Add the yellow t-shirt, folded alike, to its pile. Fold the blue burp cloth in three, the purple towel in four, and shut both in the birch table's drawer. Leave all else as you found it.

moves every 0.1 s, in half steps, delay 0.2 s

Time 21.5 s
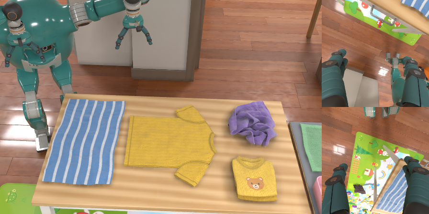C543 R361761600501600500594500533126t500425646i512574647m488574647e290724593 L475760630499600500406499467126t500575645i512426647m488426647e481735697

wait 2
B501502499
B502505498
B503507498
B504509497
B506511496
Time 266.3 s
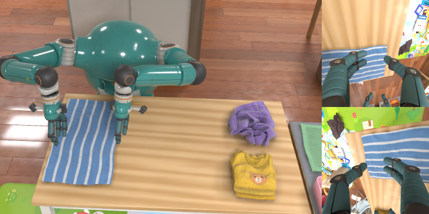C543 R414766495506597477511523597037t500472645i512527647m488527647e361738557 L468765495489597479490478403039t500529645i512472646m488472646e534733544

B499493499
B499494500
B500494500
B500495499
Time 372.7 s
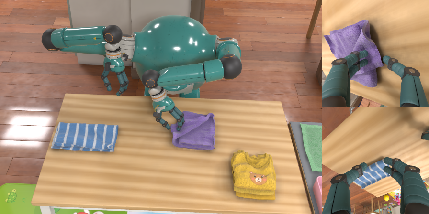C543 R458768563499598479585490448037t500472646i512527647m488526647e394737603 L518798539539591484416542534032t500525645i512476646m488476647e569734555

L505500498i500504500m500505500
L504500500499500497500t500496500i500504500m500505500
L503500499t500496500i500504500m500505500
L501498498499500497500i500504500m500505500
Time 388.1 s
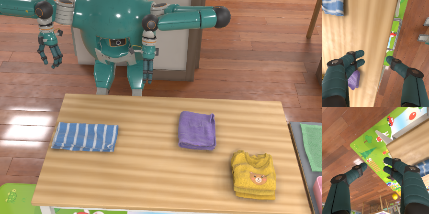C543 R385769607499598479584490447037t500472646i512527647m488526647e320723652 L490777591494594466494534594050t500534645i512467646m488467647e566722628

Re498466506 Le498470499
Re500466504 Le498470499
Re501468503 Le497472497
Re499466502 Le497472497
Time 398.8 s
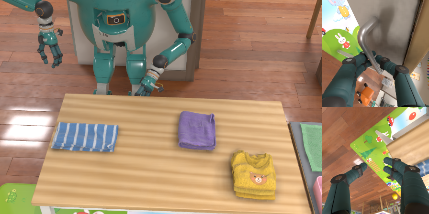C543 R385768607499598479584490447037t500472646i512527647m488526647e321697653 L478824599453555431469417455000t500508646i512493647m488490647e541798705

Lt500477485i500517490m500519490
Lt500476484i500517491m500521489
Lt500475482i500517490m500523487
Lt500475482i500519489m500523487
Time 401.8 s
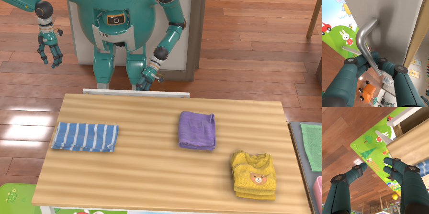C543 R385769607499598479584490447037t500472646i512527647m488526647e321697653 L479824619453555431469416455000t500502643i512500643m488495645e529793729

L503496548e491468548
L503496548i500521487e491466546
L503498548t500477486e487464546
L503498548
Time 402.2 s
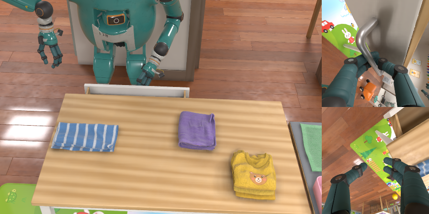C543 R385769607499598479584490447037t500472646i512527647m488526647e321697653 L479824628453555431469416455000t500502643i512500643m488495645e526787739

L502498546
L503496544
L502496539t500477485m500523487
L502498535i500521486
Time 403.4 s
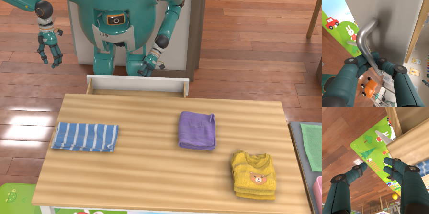C543 R385768607499598479584490447037t500472646i512527647m488526647e321697653 L480824643453555431469416455000t500502643i512500643m488496645e527772753

L503498533e495468526
L501498537
L502498539
L503498537
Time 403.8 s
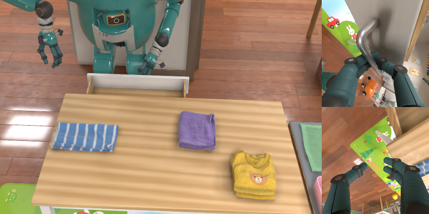C543 R385768607499598479584490447037t500472646i512527647m488526647e321697653 L480824648453555431469416455000t500502643i512500643m488496645e526769756

L501498537
L502498535
L503498533
L501498532
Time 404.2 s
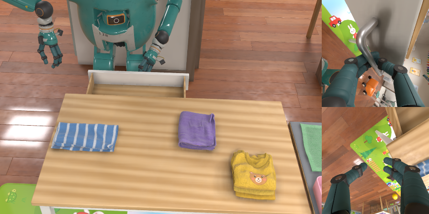C543 R385769607499598479584490447037t500472646i512527647m488526647e321697653 L480824654453555431469416455000t500502643i512500643m488496645e528763759

L501498530
L501498526
L501498520t500477486i500522485
hold
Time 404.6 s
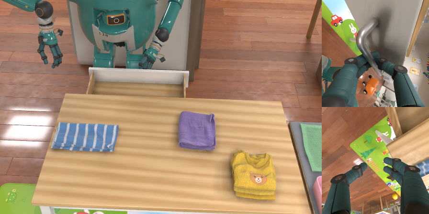C543 R385768607499598479584490447037t500472646i512527647m488526647e321697653 L480824659453555431469416455000t500502643i512500643m488496645e532758761

hold
hold
L501498515
L502498524
L503498527
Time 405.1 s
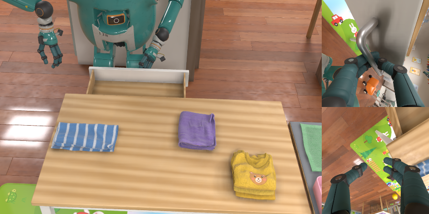C543 R385768607499598479584490447037t500472646i512527647m488526647e321697653 L480824660453555431469416455000t500502644i512500643m488496645e533757761

L501498526
L502498524
L502498522i500523484
hold
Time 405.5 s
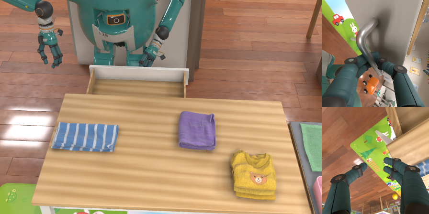C543 R385768607499598479584490447037t500472646i512527647m488526647e321697653 L481824664453555431469416455000t500502644i512500643m488496645e535754762

L500498511
L501498509
hold
Lt500482490i500518489m500518490
L500498504t500494497i500507497m500506497
L500498500t500501500i500499500m500499500
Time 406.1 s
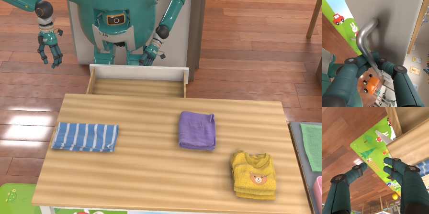C543 R385768607499598479584490447037t500472646i512527647m488526647e321697653 L481824665453555431469416455000t500502644i512500643m488496645e536752762

Lt500502500i500498500m500498500
Lt500503500i500498499m500497500
Lt500504499i500497499m500497499
Lt500514501i500487501m500487500
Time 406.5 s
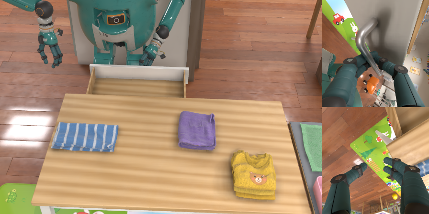C543 R385768607499598479584490447037t500472646i512527647m488526647e321697653 L481824665453555431469416455000t500504644i512497644m488493646e536752762

Lt500523502i500478503m500475500
Lt500521502i500478503
Li500484502m500488501
Lt500506500
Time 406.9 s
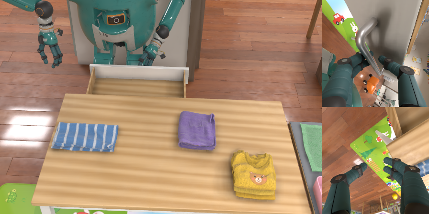C543 R385768607499598479584490447037t500472646i512527647m488526647e321697653 L481824665453555431469416455023t500520645i512483645m488478646e536752762

hold
Lt500502500i500498500
Lt500502500m500501500
Lt500502500
L501500503t500502500
L506496513t500502500
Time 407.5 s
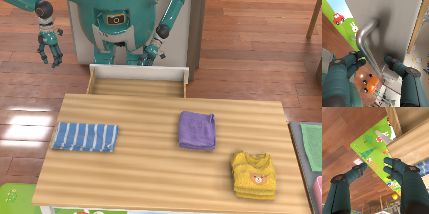C543 R385768607499598479584490447037t500472646i512527647m488526647e321697653 L481824665453555431469416455041t500529645i512471647m488471647e536752762

L510492525
L512488530t500499500
L514484526t500499500
L514482520
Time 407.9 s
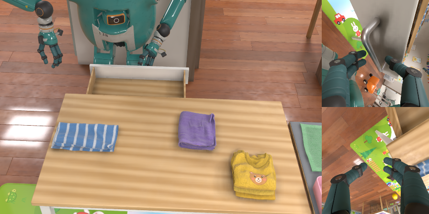C543 R385768607499598479584490447037t500472646i512527647m488526647e321697653 L482822669453555431469416455043t500531645i512471647m488471647e539749762

L515480512
L518474504497500503500
L519468501492502505500
L520462499488504508500
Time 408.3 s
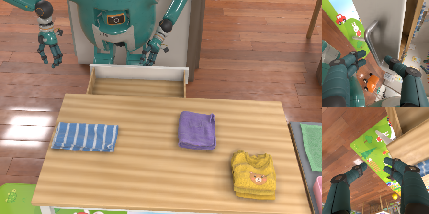C543 R385768607499598479584490447037t500472646i512527647m488526647e321697653 L486818673453555431469416455042t500530645i512471647m488471647e546741762

L522456500485504511500
L524454498482504513500
L524456498481504512500e570474434
L524460498483504511500
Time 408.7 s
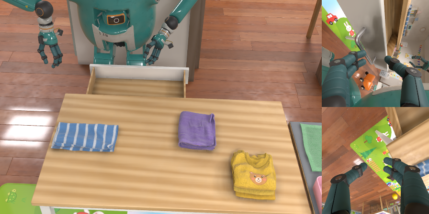C543 R385768607499598479584490447037t500472646i512527647m488526647e321697653 L490809673447544428474410464042t500530645i512471647m488471647e562735752

L524468498488502510500
L516482497493502506500
hold
hold
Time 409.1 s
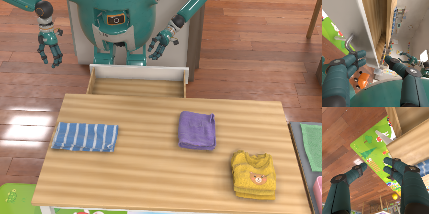C543 R385768607499598479584490447037t500472646i512527647m488526647e321697653 L495801672442532425481405474042t500530645i512471647m488471647e575729739

hold
hold
Le491498514
Le483498522
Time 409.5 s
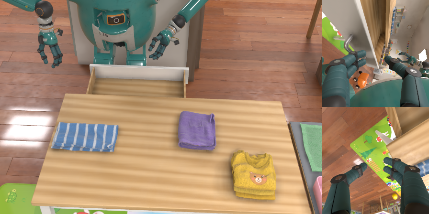C543 R385768607499598479584490447037t500472646i512527647m488526647e321697653 L495800672442532425481405475042t500530645i512471647m488471647e576728738

L503498497498500499500
L522490474495502502500
L543484448493504506500e552486425
L551482434494506504500e553478415
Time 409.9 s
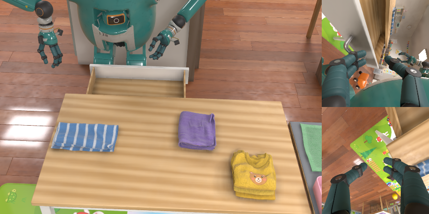C543 R385768607499598479584490447037t500472646i512527647m488526647e321697653 L496800671442531425481405476042t500530645i512471647m488471647e574728740

L549480431495504502500
L541480430497502503500
L536482428
L531484424
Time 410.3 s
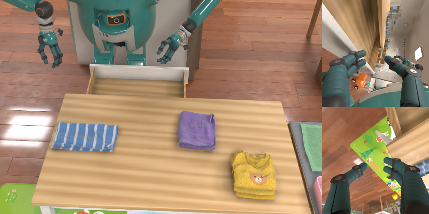C543 R385768607499598479584490447037t500472646i512527647m488526647e321697653 L507796657438526426483403481042t500530645i512471647m488471647e584724724

L527484423
L521484420503498499500e508498473
L518484419506498496500e503506482
L514486418507496494500e504512484
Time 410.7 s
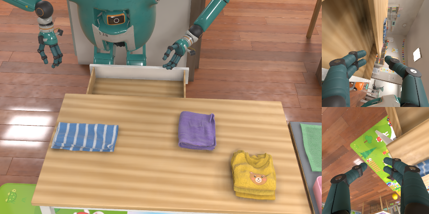C543 R385768607499598479584490447037t500472646i512527647m488526647e321697653 L513792640437525426483403481042t500530645i512471647m488471647e588720712

L512486417508494495500e505518487
L512486417511494493500e499536491
L511488419510496491500e493570519
L508488428510498491500e479616539
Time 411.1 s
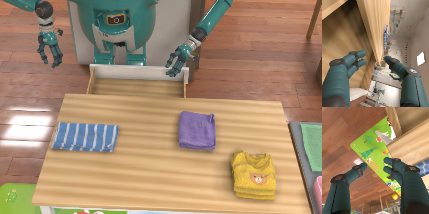C543 R385768607499598479584490447037t500472646i512527647m488526647e321697653 L516789621440532427481405474042t500530645i512471647m488471647e589722708

L508488434510498491500e474624524
L506490438511498489500e481594482
L508492428511498483500e497560441
L507490424510498478500e506532417
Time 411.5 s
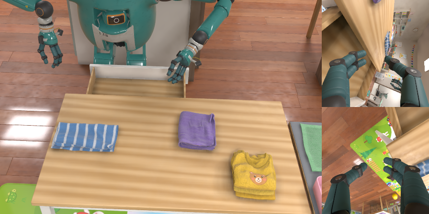C543 R385768607499598479584490447037t500472646i512527647m488526647e321697653 L517787605444541428475409467042t500530645i512471647m488471647e586743711

L505488431508498473500
L503488441508500469500
L501490451508500469500
L502490456506500468500
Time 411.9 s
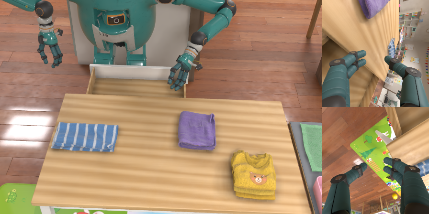C543 R385768607499598479584490447037t500472646i512527647m488526647e321697653 L519785590453555431460417461042t500530645i512471647m488471647e586751695

L501492458506502468500
L500492460507502471500
L501492462507500471500
L501494462508500469500
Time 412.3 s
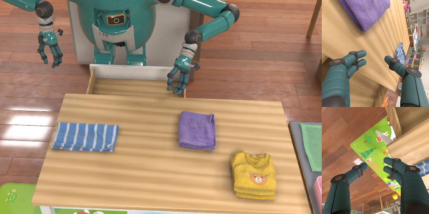C543 R385768607499598479584490447037t500472646i512527647m488526647e321697653 L519783580467568435441431458042t500530645i512471647m488471647e587747677

L500494460508502469500
L501496458509502469500
L501496458511502472500
L502496456511504472500
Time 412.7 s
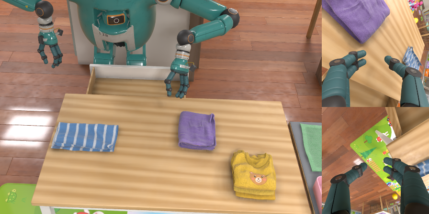C543 R385768607499598479584490447037t500472646i512527647m488526647e321697653 L520782571484578439426449455042t500530645i512471647m488471647e584744660

L502498456512506473500
L502500456514508473500
L503500458516510474500
L504500461517512477500
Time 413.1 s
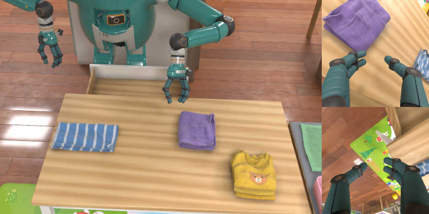C543 R385768607499598479584490447037t500472646i512527647m488526647e321697653 L521782562499585447416471454042t500530645i512471647m488471647e576744644

L503500465517514478500
L503500465517514478500
L503502465519516479500
L503502469518516481500
